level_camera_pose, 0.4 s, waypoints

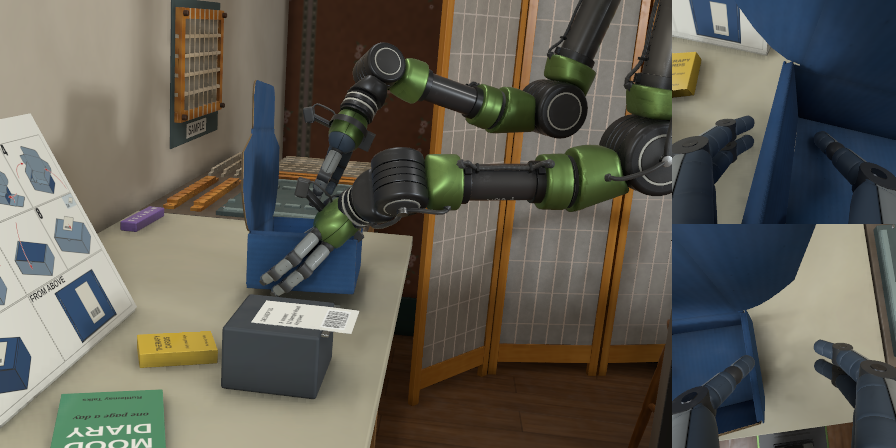R -11 288 1391, -35 93 12, 17 -7 98, 65, tips 0 -41 145, 12 40 146, -12 41 146. L -65 360 1132, -72 70 -3, -3 2 100, 65, tips 0 42 145, 12 -40 147, -12 -40 147. Base. Camera 1209, 1 24 97, 100 -6 0
R497572598465593512517493598065t500500500i500500500m500500500 L484590533428570497497502600065t500500500i500500500m500500500 B500500500

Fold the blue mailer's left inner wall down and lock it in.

R498572595466593512516493598065 Lm500499500
